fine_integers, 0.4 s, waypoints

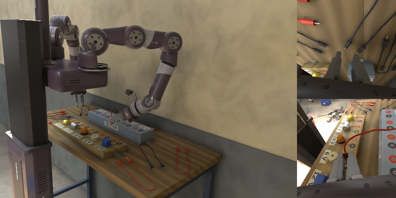R 208 -134 948, -33 80 -50, 93 38 0, 11. L 315 359 891, -16 -43 -89, 94 -34 0, 27. Base. Camera -514 -1049 1348, 70 67 -25, 70 -71 5
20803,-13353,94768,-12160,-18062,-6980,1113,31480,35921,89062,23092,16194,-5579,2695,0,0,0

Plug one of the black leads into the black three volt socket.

19061,-8279,92088,-12196,-18090,-7005,17,31491,36015,89014,23078,16186,-5596,2695,10,-18,-10
